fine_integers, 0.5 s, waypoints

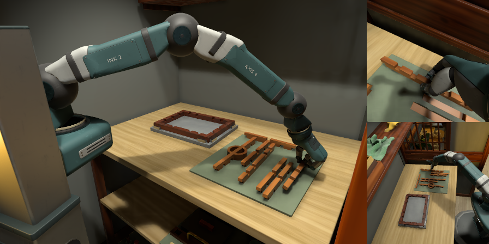R 415 -622 38, 47 20 -86, -32 -87 -38, 2, tips 15 34 123, 16 58 124, 7 44 68. Base. Camera -347 -526 452, 86 37 -36, 38 -92 -3
41468,-62198,3757,-27052,5814,-6187,181,1538,3441,12313,1600,5843,12403,652,4402,6827,0,0,0

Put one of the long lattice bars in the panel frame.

41442,-62116,6680,-27048,5813,-6172,0,1605,3835,12268,1614,5440,12301,657,4409,6338,11,0,-2
